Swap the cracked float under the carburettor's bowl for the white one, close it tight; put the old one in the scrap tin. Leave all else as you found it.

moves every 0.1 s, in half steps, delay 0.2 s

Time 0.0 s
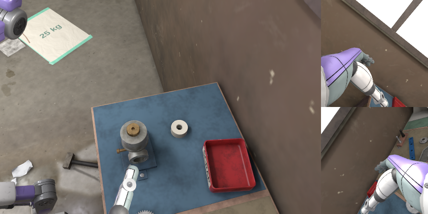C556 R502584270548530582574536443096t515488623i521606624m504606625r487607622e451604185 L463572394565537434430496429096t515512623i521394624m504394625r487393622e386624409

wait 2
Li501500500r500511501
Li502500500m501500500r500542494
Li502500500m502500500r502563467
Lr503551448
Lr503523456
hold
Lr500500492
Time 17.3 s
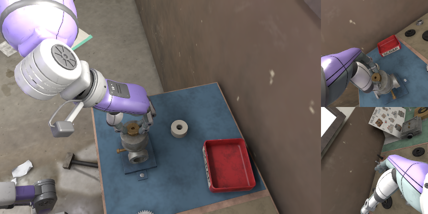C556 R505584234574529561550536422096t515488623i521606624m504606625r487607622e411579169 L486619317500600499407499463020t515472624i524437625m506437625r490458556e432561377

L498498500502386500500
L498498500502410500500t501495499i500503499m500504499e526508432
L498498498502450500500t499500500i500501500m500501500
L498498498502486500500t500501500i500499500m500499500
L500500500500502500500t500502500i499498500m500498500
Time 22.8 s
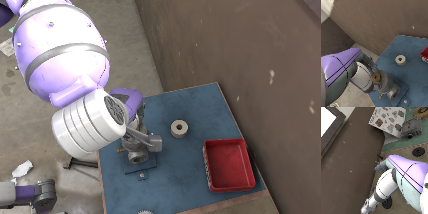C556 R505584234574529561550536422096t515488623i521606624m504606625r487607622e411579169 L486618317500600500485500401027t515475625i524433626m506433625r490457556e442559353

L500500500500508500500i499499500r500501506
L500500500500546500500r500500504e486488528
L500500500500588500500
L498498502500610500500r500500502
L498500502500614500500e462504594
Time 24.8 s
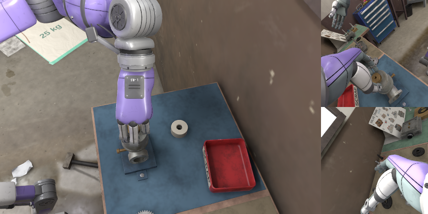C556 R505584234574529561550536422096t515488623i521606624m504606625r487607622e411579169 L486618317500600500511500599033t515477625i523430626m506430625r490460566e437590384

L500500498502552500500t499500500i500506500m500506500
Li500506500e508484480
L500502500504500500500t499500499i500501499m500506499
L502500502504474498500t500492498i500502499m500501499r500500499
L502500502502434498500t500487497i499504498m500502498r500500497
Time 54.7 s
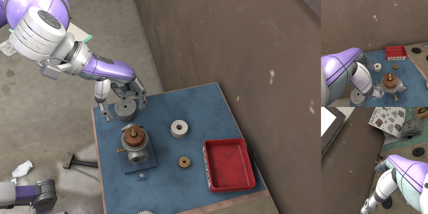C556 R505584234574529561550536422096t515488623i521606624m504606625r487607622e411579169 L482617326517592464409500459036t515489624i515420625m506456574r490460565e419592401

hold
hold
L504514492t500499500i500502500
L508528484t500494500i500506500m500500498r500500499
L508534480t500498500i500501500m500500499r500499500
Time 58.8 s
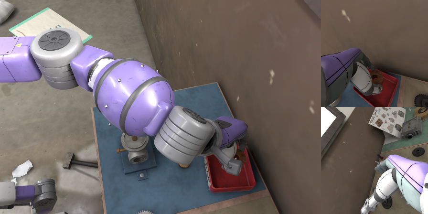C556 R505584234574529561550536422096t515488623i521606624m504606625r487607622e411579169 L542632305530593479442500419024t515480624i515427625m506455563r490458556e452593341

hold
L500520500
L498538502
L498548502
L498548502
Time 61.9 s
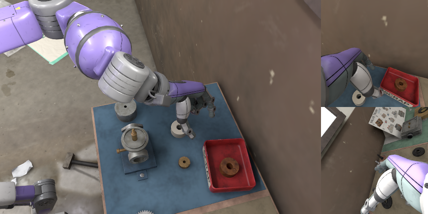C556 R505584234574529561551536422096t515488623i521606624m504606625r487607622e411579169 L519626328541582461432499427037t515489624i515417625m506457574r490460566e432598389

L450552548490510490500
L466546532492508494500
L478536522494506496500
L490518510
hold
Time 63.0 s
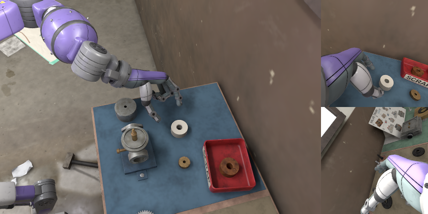C556 R505584234574529561550536422096t515488623i521606624m504606625r487607622e411579169 L505638341545573449425500434038t515489624i515417625m506457574r490460566e413608404

L520524478t500499500i500501500m500500501r500500501
L520524480i500499500
L516522480r500500501
L514518482
L514516484e516506486
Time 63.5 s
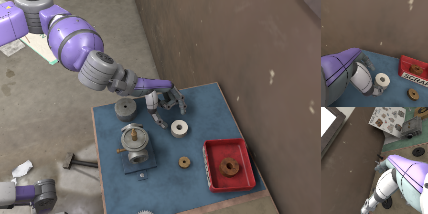C556 R505584234574529561550536422096t515488623i521606624m504606625r487607622e411579169 L510644337545573449425500434034t515487624i515419625m506457575r490460566e418612400

L512514486e514502488
hold
L502504498
hold
L500500500
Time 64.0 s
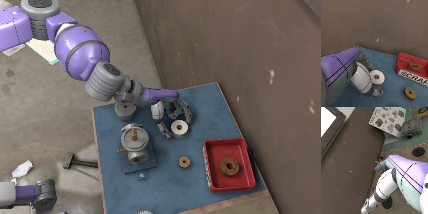C556 R505584234574529561550536422096t515488623i521606624m504606625r487607622e411579169 L512647333545573449425500434035t515487624i515419625m506457575r490460566e421613397

Lt500497500i500503500
Lt500494500i500505500
Li500505500
Lt500496500i500505500
Lt500496500i500505500
Li500505500
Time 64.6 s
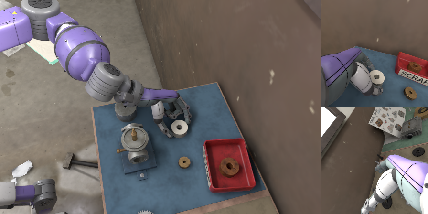C556 R505584234574529561550536422096t515488623i521606624m504606625r487607622e411579169 L512647333545573449425500434027t515482624i515424625m506457575r490460566e421613397

Lt500499500i500502500
Lt500495499i500505499m500500498r500500498
Lt501490498i501509498m500500497r500500497
Lt501489498i501511498m500500497r500500497
Lt501488498i501512498m500500497r500500497
L500496500m500500497r500500497
L500478500m500500497r500500497
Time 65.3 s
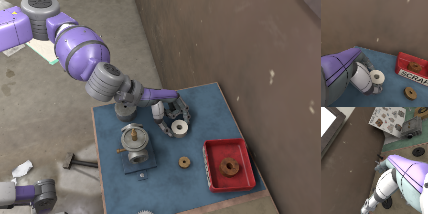C556 R505584234574529561550536422096t515488623i521606624m504606625r487607622e411579169 L512647333545573449425500434024t515480624i515427625m506457572r490460563e421613397

L498456498500504500500m500500497r500500497
L488430494500510500500
L478414488500516500500m500500497r500499497e492452516
L466406480500518500500e492442516
L456408474500518500500t500488498m500500497
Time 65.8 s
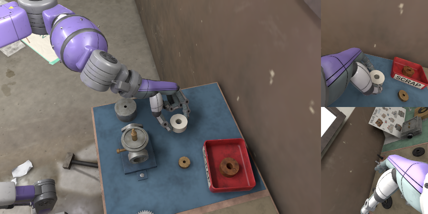C556 R505584234574529561550536422096t515488623i521606624m504606625r487607622e411579169 L511636332542573446421500438024t515480624i515427625m506457567r490460559e421609398

L444414466500518500500m500499498r500499499
L434428462500520500500
L434458460500520502500
L438478462500516500500m500499499r499499499e488482508
L448494468500512500500
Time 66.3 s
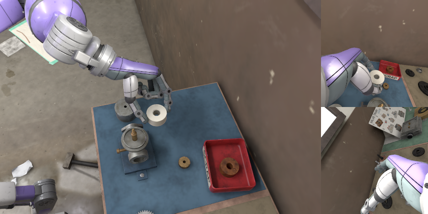C556 R505584234574529561550536422096t515488623i521606624m504606625r487607622e411579169 L495614323532573440411500453024t515480624i515427625m506456564r490458557e417596402

L462502478500508500500
L482504490
hold
L500500500500502502500
hold
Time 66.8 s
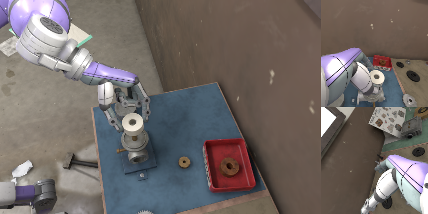C556 R505584234574529561550536422096t515488623i521606624m504606625r487607622e411579169 L486613318528573438409500459024t514480624i515427625m506455563r489457556e416595403

hold
L500514500
L500530500
L500538502
L500538502
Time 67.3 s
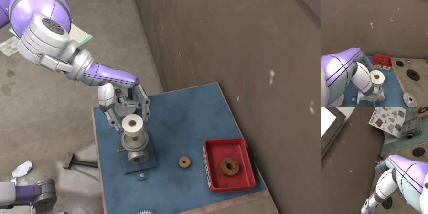C556 R505584234574529561550536422096t515488623i521606624m504606625r487607622e411579169 L486616318527574438409500460024t514480624i515427625m506455563r489457556e416596403

L498532500
L498526498
L500522500
L500520500e496506504
L500518500
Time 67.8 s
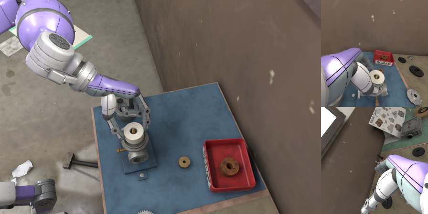C556 R505584234574529561550536422096t515488623i521606624m504606625r487607622e411579169 L486624318527573438409500460024t514480624i515427625m506455563r489457556e415602404

L500516500
L500510500
hold
hold
Lt501494499i501506499
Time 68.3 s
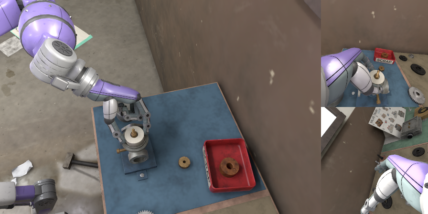C556 R505584234574529561550536422096t515488623i521606624m504606625r487607622e411579169 L486627318527573438409500460026t515481624i515427625m506455563r489457556e414603404

Lt500501500i500501500
L500498500i500499500
Lt500501500i500498500
Lt500501500i500498500
Lt500503500i500497500
Lt500508500i500492500m500501504r500501504
Lt500507500m500500506r501502506
L496492508m500500506r501503507
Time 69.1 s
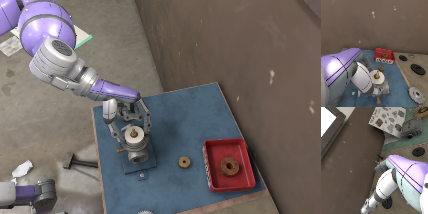C556 R505584234574529561550536422096t515488623i521606624m504606625r487607622e411579169 L486627318527573438409500460030t514484624i515424625m506455563r489457556e414603404

L490480522m500500506r500501505
L484472538498498498500m500501505r500500504
L478468548496494498500m500501504
L472486564496492498500t500505500i500494500
L468514580496490498500t500508500i500491500r500500501e404498536
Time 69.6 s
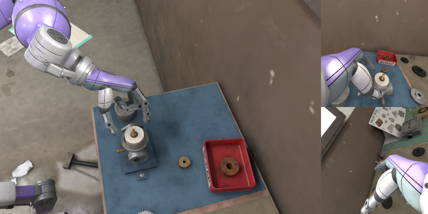C556 R505584234574529561550536422096t515488623i521606624m504606625r487607622e411579169 L484623324529573438409500459039t515490624i515417625m506456573r490460565e410601407

L466540590496490498500e386504534
L466550588496490498500e388506524
L470550580496490498500
L474544570496492498500
L480534554498494498500
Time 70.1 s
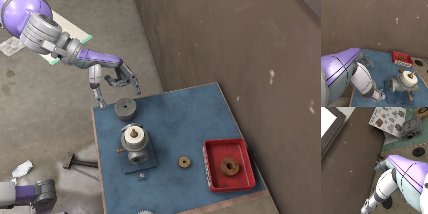C556 R505584234574529561550536422096t515488623i521606624m504606625r487607622e411579169 L475631347536569438414500450051t515498624i515408625m506457574r490460566e380601415

L486526540498494500500
L492516524
hold
hold
hold
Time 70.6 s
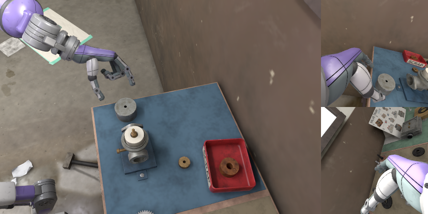C556 R505584234574529561550536422096t515488623i521606624m504606625r487607622e411579169 L471636356539568438416500446051t515498624i515408625m506457574r490460566e370600415

L506508488t500498500
L512518478t501493501i501505501m500500499r500500499
L516522474t500498500i500502500m500500501r500501500
L516520476t500496500i500503500m499500500r500500499
L514518478t500502500i500499500m500500501r500500501
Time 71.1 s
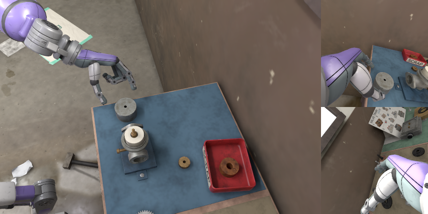C556 R505584234574529561550536422096t515488623i521606624m504606625r487607622e411579169 L473639352539568438416500446045t515494625i515411626m506457574r490460566e374603415

L512516480i500499500
L510516480
L510514484
L506508490
hold
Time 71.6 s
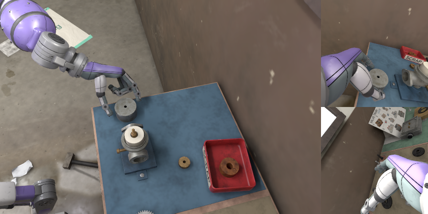C556 R505584234574529561550536422096t515488623i521606624m504606625r487607622e411579169 L477643347539568438416500446048t515496625i515410626m506457574r490460566e381607414

L500500500
hold
Lt500499500i500501500
Lt500496500i500503500
hold
Lt500496500i500503500
Lt500497500i500503500
Lt500497500i500503500
Lt500497500i500503500
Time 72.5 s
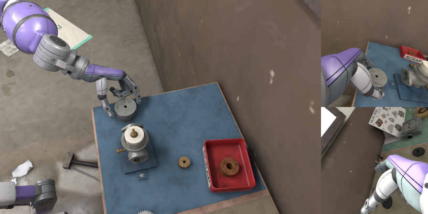C556 R505584234574529561550536422096t515488623i521606624m504606625r487607622e411579169 L477644347539568438416500446042t515492625i515414626m506457575r490460566e382607414

Lt500497500i500504500
Lt500497500i500504500
Lt500497500i500504500
Lt500498500i500503500
L500496500t501491499i501509499m500500497r500500498
L500478500t501485498i501515498r500500497
L500456498t501483498i501516498m500500497e504476502
L504432486500504500500t501481497i501518497m500500497r500500497
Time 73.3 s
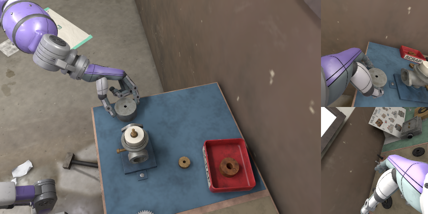C556 R505584234574529561550536422096t515488623i521606624m504606625r487607622e411579169 L477642347539568438416500446035t515488624i515420625m506456572r490460565e382607414

L510414472500508500500i502519497m500500497r500500497
L514404460500510500500m500500497
L516408452500510500500m500500497r500500497
L522414438500510500500e576466482
L524430426500510500500m500500497r500499497e586466474
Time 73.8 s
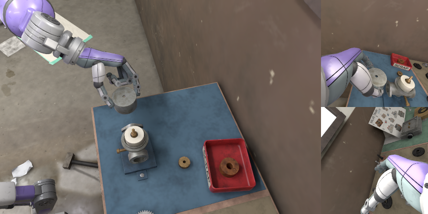C556 R505584234574529561550536422096t515488623i521606624m504606625r487607622e411579169 L479620339535568436413500452034t515487624i515420625m506456568r490460561e391599414

L526456424500510498500
L524478428500508498500m500500497r500499498
L518494442500506500500
L512500458500504500500
L506502478m500499499r500499499
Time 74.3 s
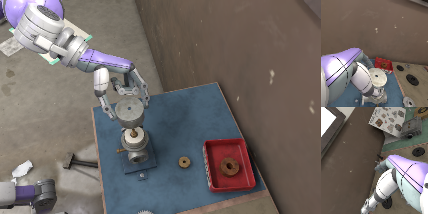C556 R505584234574529561550536422096t515488623i521606624m504606625r487607622e411579169 L485610320530568434409500459034t515487624i515420625m506456564r490459557e411595406

L502502494
hold
hold
hold
L498514500
L498528500
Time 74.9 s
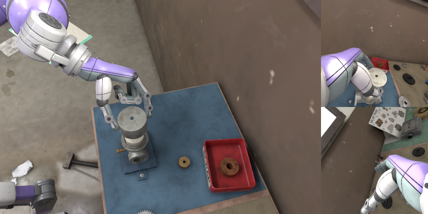C556 R505584234574529561550536422096t515488623i521606624m504606625r487607622e411579169 L486610318530568433409500459035t515487624i515420625m506455563r490458556e414595404

L498534500
L500532500e496512502
L500530500
L500526500
L500522500
